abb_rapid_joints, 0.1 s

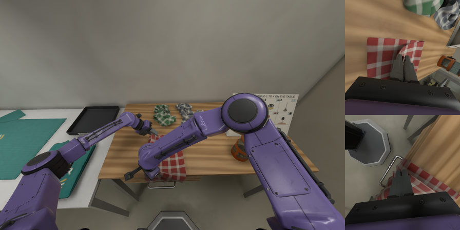R joints 114 -9 55 103 -60 -46 154, 327 121 926, 0 17 -99, 69 72 12, 2. L joints 63 43 103 81 -60 -65 -132, 579 114 921, 10 -62 -78, 4 -78 62, 6. Torso joints 825. Base. Head 0 45. Camera 131 0 1544, 71 0 -71, 0 -100 0
T_ROB_R: MoveAbsJ [114.0,-9.0,55.4,103.5,-60.1,-46.3,154.4], vmax, fine, tool0;
T_ROB_R: g_MoveTo 2.4;
T_ROB_L: MoveAbsJ [62.9,42.8,103.4,81.4,-59.6,-65.3,-132.1], vmax, fine, tool0;
T_ROB_L: g_MoveTo 6.4;
Set_torso [824.7];
Set_base [0.0,0.0,0.0];
Set_head [0.1,45.1];

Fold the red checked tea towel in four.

T_ROB_R: MoveAbsJ [111.0,-10.7,54.1,100.6,-61.8,-44.0,152.9], vmax, fine, tool0;
T_ROB_R: g_MoveTo 1.2;
T_ROB_L: MoveAbsJ [60.7,41.9,105.0,76.8,-55.4,-66.1,-138.4], vmax, fine, tool0;
T_ROB_L: g_MoveTo 0.0;
Set_head [0.2,45.1];
